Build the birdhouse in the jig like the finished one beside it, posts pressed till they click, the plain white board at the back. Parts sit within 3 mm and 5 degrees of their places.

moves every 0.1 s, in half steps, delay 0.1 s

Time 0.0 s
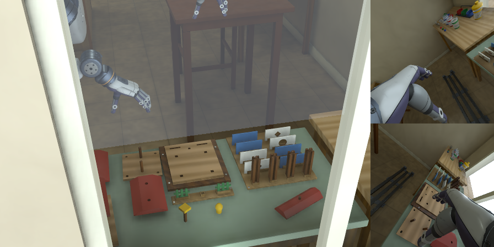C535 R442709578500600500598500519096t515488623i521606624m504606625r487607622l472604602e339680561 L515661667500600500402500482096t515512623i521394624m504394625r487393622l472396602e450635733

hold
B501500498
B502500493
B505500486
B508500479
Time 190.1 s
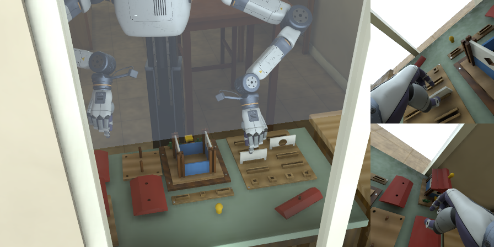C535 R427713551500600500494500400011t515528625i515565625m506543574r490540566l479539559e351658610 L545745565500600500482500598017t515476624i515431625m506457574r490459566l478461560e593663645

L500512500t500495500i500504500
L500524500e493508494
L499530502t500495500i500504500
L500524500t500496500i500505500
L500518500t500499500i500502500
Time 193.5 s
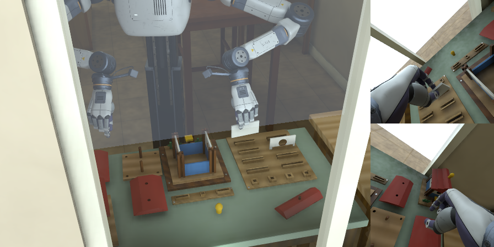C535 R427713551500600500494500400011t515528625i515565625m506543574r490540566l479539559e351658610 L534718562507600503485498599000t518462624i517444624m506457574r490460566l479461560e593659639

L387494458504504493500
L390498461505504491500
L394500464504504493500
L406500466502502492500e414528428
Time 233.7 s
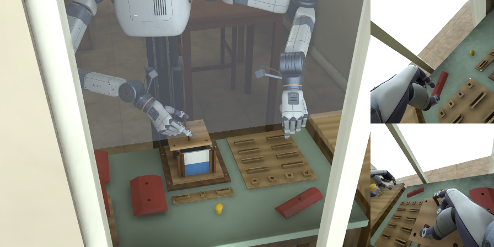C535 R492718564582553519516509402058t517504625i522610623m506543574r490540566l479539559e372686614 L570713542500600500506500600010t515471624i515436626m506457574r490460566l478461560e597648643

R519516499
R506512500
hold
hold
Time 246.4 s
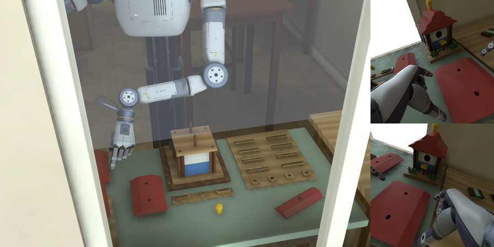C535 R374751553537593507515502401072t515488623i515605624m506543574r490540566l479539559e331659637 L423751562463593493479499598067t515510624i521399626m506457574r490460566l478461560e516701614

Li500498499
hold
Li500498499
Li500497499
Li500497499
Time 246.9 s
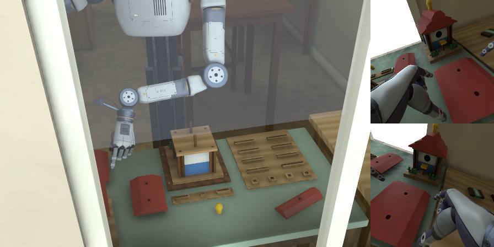C535 R374751553537593507515502401072t515488623i515605624m506543574r490540566l479539559e331659637 L423751562463593493479499598066t515510624i521401626m506457574r490460566l478461560e516701614

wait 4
Rt501504501i504497501
hold
hold
Rt500502501i502497501
hold
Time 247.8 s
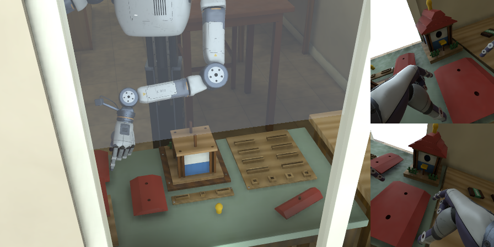C535 R374751553537593507515502401067t516492624i519602625m506543574r490540566l479539559e331659637 L423751562463593493479499598066t515510624i521401626m506457574r490460566l478461560e516701614

Ri501497501
hold
Ri500498501
hold
Ri500501500
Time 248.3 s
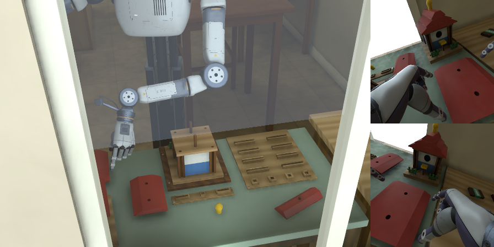C535 R374751553537593507515502401064t516492624i520599626m506543574r490540566l479539559e331659637 L423751562463593493479499598066t515510624i521401626m506457574r490460566l478461560e516701614

Ri500503499
Ri500504499
hold
R500508500 L500508500
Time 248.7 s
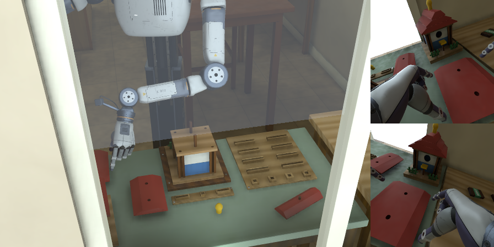C535 R374751553537593507515502401065t516493625i521601625m506543574r490540566l479539559e331659637 L423751562463593493479499598066t515510624i521401626m506457574r490460566l478461560e516701614

R499520498i500502499 L499520498
R501530498 L499530498
R499532498 L499532498
R500530500i500498501 L500530500
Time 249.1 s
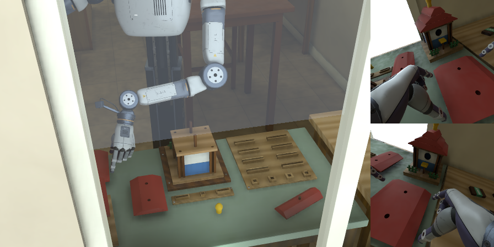C535 R374754553537593507515502401066t516493625i521604625m506543574r490540566l479539559e333662637 L423754562463593493479499598066t515510624i521401626m506457574r490460566l478461560e515701615

R500526500 L498526501
R504518501i500498501 L496518501
R506512502i500502500 L492510500
R510504501 L492504498e491494493
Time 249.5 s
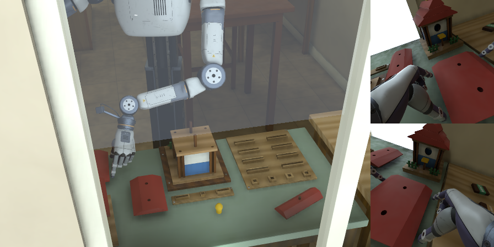C535 R374759553537593507515502401065t516493625i521602625m506543574r490540566l479539559e335666636 L423759562463593493479499598066t515510624i521401626m506457574r490460566l478461560e513702617

R510502503 L490502497
R510500501 L490500497
R508500500 L492500500
R508498500i501503499 L492498500i501497499
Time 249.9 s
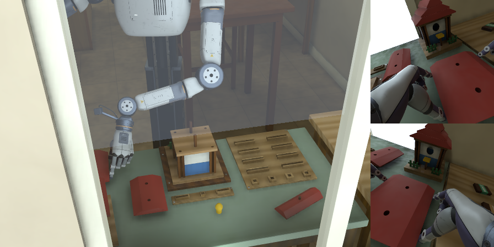C535 R376760553537593507515502401066t516493625i520603625m506543574r490540566l479539559e335666636 L421760561463593493479499598066t515510624i520401626m506457574r490460566l478461560e511701616

R508500502t501499499i502503499 Li502497499
R506498502t502498499i504503499 L494496500i504497499
R506496502t503498499 L494492500t502499500
R506488502 L494486500
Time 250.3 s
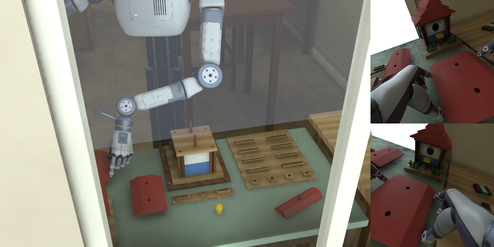C535 R376760553536593507515502401066t514493624i520604625m506543574r490540566l479539559e335665636 L421760561463593493478499598066t514510624i520401626m506457574r490460566l478461560e511701616

R508480502t504498500 L494478500t502498501
R508474502 L496472501
R508470502 L496468501
R506476502 L494472500
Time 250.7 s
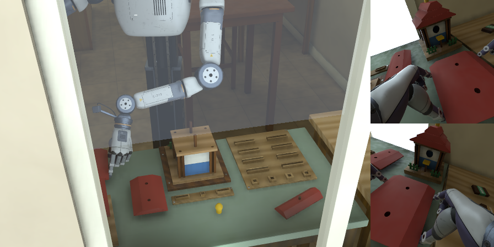C535 R376756553536593507515501401067t514492624i520603625m506543574r490540566l479539559e333663636 L421757561464593493478499598065t513509624i520401626m506457574r490460566l478461560e511701615

R506486500 L494482500
hold
hold
R508500502
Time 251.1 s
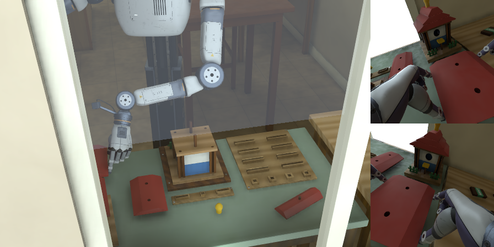C535 R376753553536593507515501401067t515491624i521603625m506543574r490540566l479539559e332660636 L421754561464593493478499598065t514508624i520401626m506457574r490460566l478461560e512701615

R508496502 L496494501
R512482503e496480493 L498480499
R518466501 L506464502
R535456501 L520452501
R553454504 L539450502e547490486
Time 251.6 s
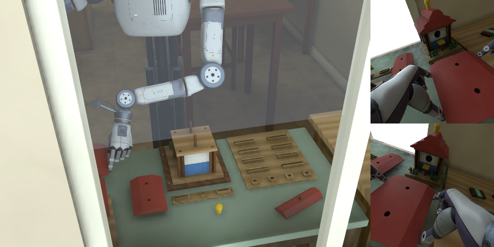C535 R377750553536593507515501401067t515491624i520603625m506543574r490540566l479539559e331657635 L421751561463593493478499598065t513508624i520401626m506457574r490460566l478461560e513700614

R567454504 L555450503e562488486
R579454505 L565450504
R590454504 L574452502
R596452506 L582450504
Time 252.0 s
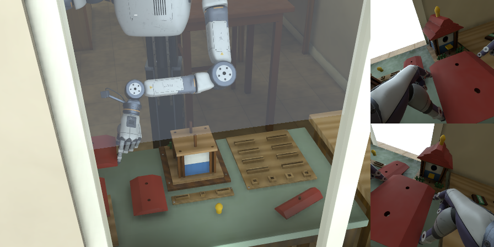C535 R387742553536593507515501401067t515491624i520603625m506543574r490540566l479539559e332647630 L432742562463593493478499597065t513508624i520401626m506457574r490460566l478461560e524699613

R600452505 L586450505e589478502
R602452506 L590450506500502500500e591472502
R605452504 L590450504e590468506
R603452504 L590452504e586468511
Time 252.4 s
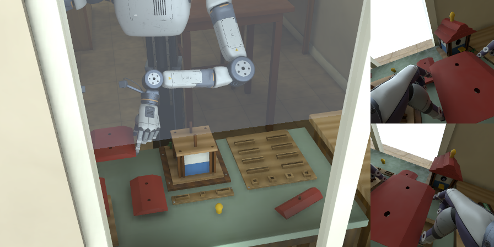C535 R404733554536593507515502401067t515491624i520603625m506543574r490540566l479539559e333650629 L449733562464593493478499597065t513508624i520401626m506457574r490460566l478461560e541695613

R602452506 L590450504e587462516
R600452507501498498500 L588452504e584458519
R602452506 L588450504e585454524
R602452506 L588450504e582450525
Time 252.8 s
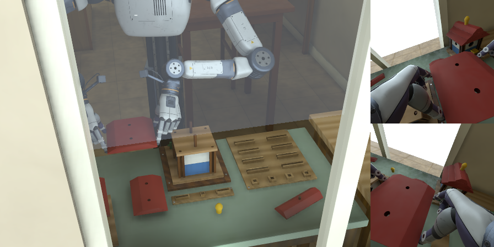C535 R423724555536593507515502401067t515491624i521603625m506543574r490540566l479539559e338652623 L467724563464593493478499597065t513508624i520401626m506457574r490460566l478461560e558688617

R602452506 L590450504e583442529
R602450506 L590450504500502500500
R602450506 L590452506
R602452507 L590452506
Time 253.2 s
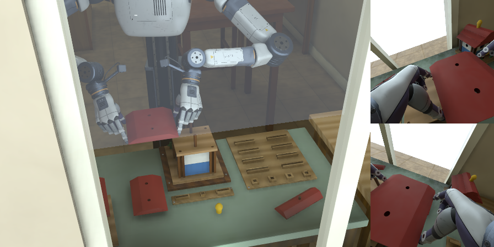C535 R441715555537593507515502401067t515491624i520603625m506543574r490540566l479539559e346653613 L485715564464593493477499597065t513508624i520401626m506457574r490460566l478461560e575678623

R602452507 L590452506
R602456507501498498500 L590454506
R600474505e574502452 L586472505
R594496505e576510459 L579496505
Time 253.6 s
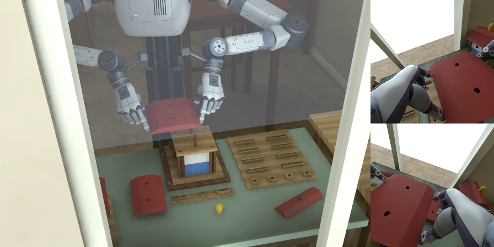C535 R459706556537593507515502401067t515491624i520603625m506543574r490540566l479539559e358654604 L503706565464593493477499597065t513508624i520400626m506457574r490460566l478461560e589664633

R573524506e561520473 L559524504
R548546505e543532489 L537544502
R526554503e525534499 L514552502
R513550504e516530502 L502550501
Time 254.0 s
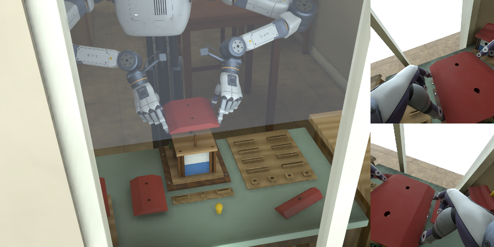C535 R472709557537593507515502401067t514491624i520603625m506543574r490540566l479539559e369657598 L517709565464593493477498597064t513508624i520400626m506457574r490460566l478461560e595654642

R509538505 L496540501500502500500
R507530504 L495530503
R507518504 L495516503
hold
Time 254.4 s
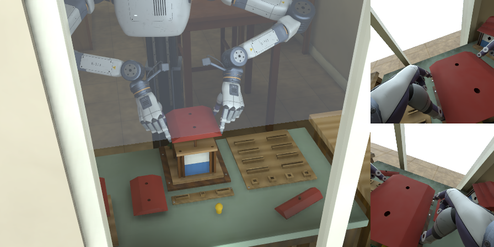C535 R473718557537593507515502401067t514491624i520603625m506543574r490540566l479539559e371662599 L518717565464593493478498597064t513508624i520400626m506457574r490460566l478461560e595657643

hold
hold
R506500502500498500500 L492504500499502502500
R506502502499498502500 L492508500499502504500
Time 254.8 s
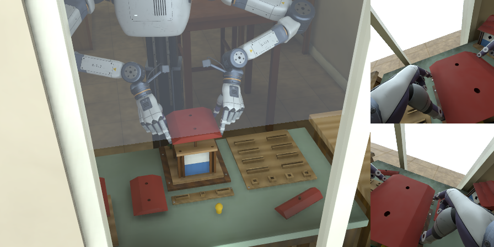C535 R474719557537593507515502401067t514491624i520603625m506543574r490540566l479539559e372662599 L518718566464593493477498597064t513508624i520400626m506457574r490460566l478461560e595657643

R506504502 L493510502
R505506504 L493508502
R505508504 L493508502
R505510504 L492508500
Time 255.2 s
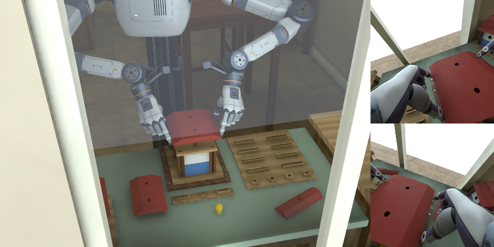C535 R473720557536593507515502401067t514491624i520603625m506543574r490540566l479539559e372662599 L518720566463593493477498597064t513508624i520400626m506457574r490460566l478461560e595658643

R506512502 L494512500
R506516502 L494516500
R506520502 L494520500
R505524504 L493524502
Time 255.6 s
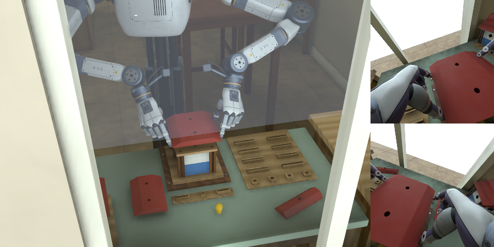C535 R473723557536593507515502401067t515491624i520603625m506543574r490540566l479539559e372664600 L518723565463593493477498597064t513508624i520400626m506457574r490460566l478461560e594659643

R505528504 L493528502
R505530504 L493530502
R506528502e508510502 L494526500
R507524504 L494524500
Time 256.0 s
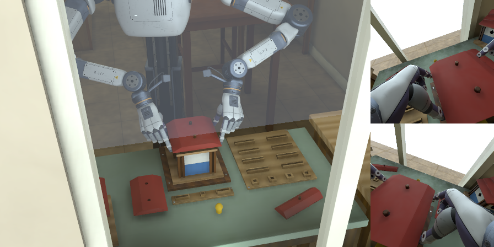C535 R473728557536593507515502401067t515491624i520603625m506543574r490540566l479539559e373667601 L518728566463593493477498597064t513508624i520400626m506457574r490460566l478461560e593662643

R506518502 L494518500
R505514504 L494514500
L494506500
R507504504 L494504500
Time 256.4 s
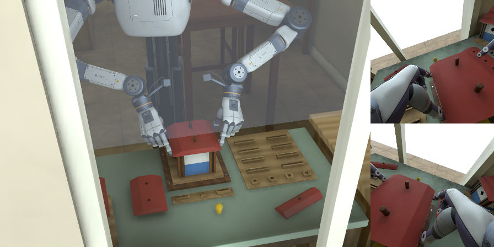C535 R473732557536593507515502401067t515491624i520603625m506543574r490540566l479539559e374669601 L518732565463593493477498597064t513508624i520400626m506457574r490460566l478461560e592664643

hold
hold
hold
R502500501t501501501i500501500 L498500501t501501500i500498500
R496498501t500501500i500501500 L503498503t500499500i500499500
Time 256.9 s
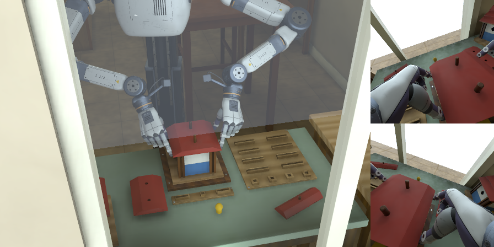C535 R473732557536593507515502401067t515491624i520603625m506543574r490540566l479539559e374669601 L518732565463593493477498597064t513508624i520400626m506457574r490460566l478461560e592664643

R490498499500498500500t500499500 L510498503t500501500
R484494498t501500500i495498500 L518494503
R480484497t500505502i495496501l500501500 L520484503t500501500i499501500
R480472497t500501500i496500500 L519470505t501500500i497500500
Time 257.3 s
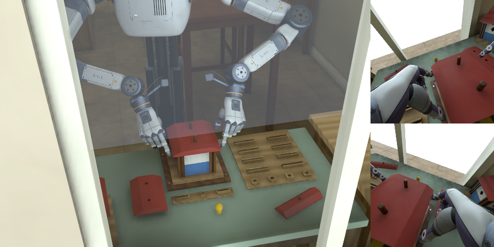C535 R471731557536593507516502401066t515491624i518601625m506543574r490540566l479539559e372668602 L520732566463593493478498598066t514509624i520399626m506457574r490460566l478461560e593663644

R485454496t500499500 L515454504t501500500i496499499
R488444497e483466493 L512442503i497498499
R492458498e488470492 L506442500
L502448499i499499500
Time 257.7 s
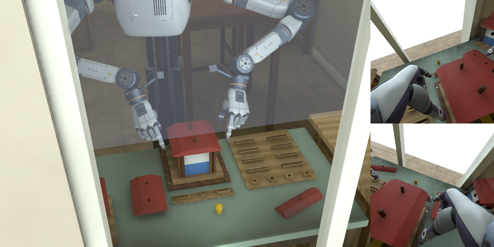C535 R468722556536593507516501401065t515492624i515600625m506543574r490540566l479539559e368664602 L523722567463593493478499598066t514508624i516399625m506457574r490460566l478461560e596656646

R500500500 L500452500
L500452500t501500500i499500500
R500500500 L500456500
L500466500
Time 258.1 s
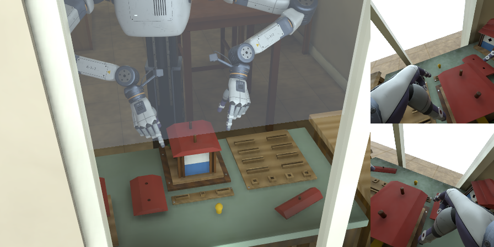C535 R468722556536593507516502401066t515491624i515600625m506543574r490540566l479539559e368662601 L523713567463593493478498598066t515508624i515398625m506457574r490460566l478461560e598651647

L500480500
L500492500
hold
hold
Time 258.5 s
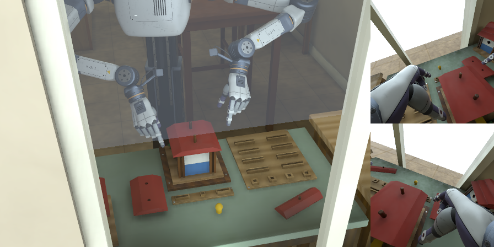C535 R468722556536593507516502401066t515491624i515600625m506543574r490540566l479539559e368662601 L523709567463593493478498598066t515508624i515398625m506457574r490460566l478461560e598649647

B500500499
B500500489
B500500472
B500500454
B500500443
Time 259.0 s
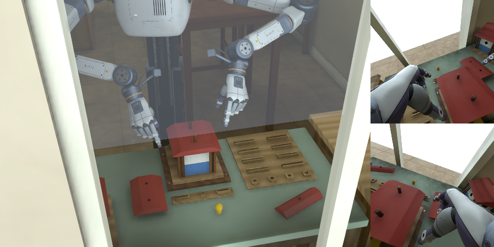C535 R464721556536593506513502401066t515491624i515600625m506543574r490540566l479539559e365662604 L519709565462592495482498598066t515509624i515398625m506457574r490460566l478461560e597649643

B500500439
B500500445
B500500458
B500500477
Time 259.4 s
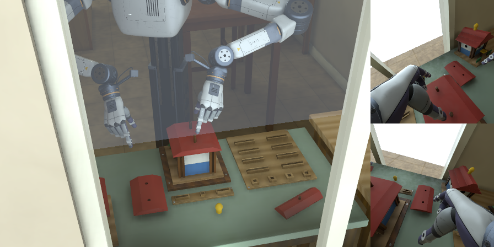C535 R442722557537593500496502400066t515491624i515600625m506543574r490540566l479539559e352662621 L497709557462593501498498600066t515509624i515398625m506457574r490460566l478461560e588649621

hold
hold
hold
hold
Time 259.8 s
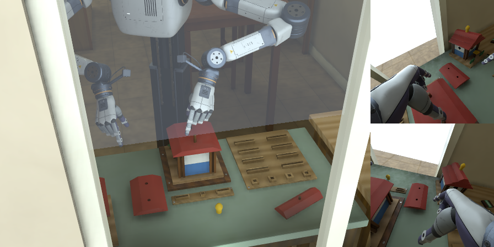C535 R437722558537593499492502400066t515491624i515600625m506543574r490540566l479539559e350662626 L492709556462593502502498600066t515509624i515398625m506457574r490460566l478461560e585649616

hold
hold
Lt500504499i501495498m500498506r500500502
Lt500513494i503485493m498485526r499497518l501501507
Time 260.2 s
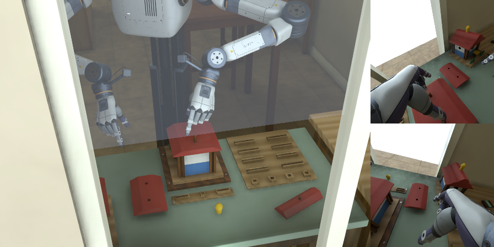C535 R437722558537593499492502400066t515491624i515600625m506543574r490540566l479539559e350662626 L492709556462593502502498600066t515509624i515398625m506457574r490460566l478461560e585649616

Lt499521488i505477486m497450540r497472543l499491532
Lt500522486i505477485m498429530r497430543l494455544
Lt497515488i503485488m500433509r498419521l490418519
Li502492493m501461495r501441498l491424492
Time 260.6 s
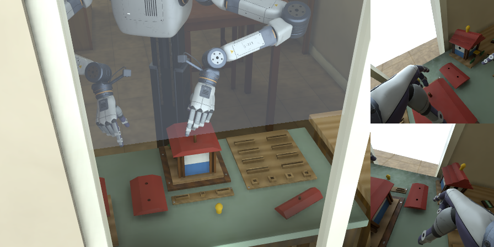C535 R437722558537593499492502400066t515491624i515600625m506543574r490540566l479539559e350662626 L492709556462593502502498600096t515528614i519378614m503413615r487434610l477452593e585649616

Lm500480493l497460482
Lt502501498m500491496r500488494l501490491
R498498499499502502500 L497500497500504500500i500500499l500495494
R490490493501506511500 L485504487497514497500l500496495
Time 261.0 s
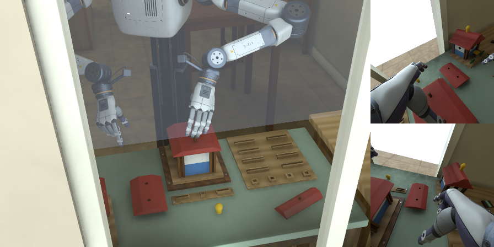C535 R437722558537593499492502400066t515491624i515600625m506543574r490540566l479539559e350662626 L492709556462593502502498600096t513536607i521370607m504371609r488374607l470379588e585649616

R483482485504512522500 L473508476493528494500
R477476479505516528500 L465512469490536493500
R475476478504516530500 L464512465490538493500
R473476478504518530500 L463510467490538493500
